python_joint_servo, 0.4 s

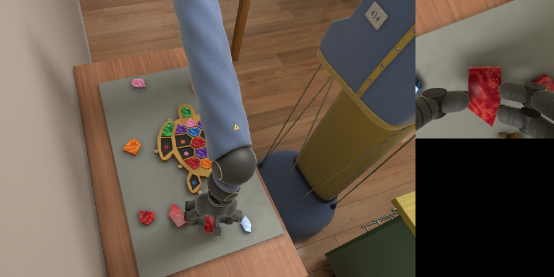R joints 98 0 -120 93 -60 4 -149, 699 161 917, 3 -1 -100, 88 -47 3, 32, tips 0 -29 159, 15 25 160, -15 25 160. Torso joints 825. Camera 886 384 1813, -28 -46 -84, -91 42 8
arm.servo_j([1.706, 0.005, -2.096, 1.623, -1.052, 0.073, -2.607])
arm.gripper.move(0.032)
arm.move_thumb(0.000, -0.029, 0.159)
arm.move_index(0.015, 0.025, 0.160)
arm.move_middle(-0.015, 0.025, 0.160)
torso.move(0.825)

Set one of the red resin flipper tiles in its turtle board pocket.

arm.servo_j([1.672, 0.159, -2.025, 1.823, -1.154, -0.018, -1.880])
arm.gripper.move(0.017)
arm.move_thumb(0.000, -0.025, 0.157)
arm.move_index(0.015, 0.021, 0.159)
arm.move_middle(-0.015, 0.022, 0.159)
torso.move(0.824)
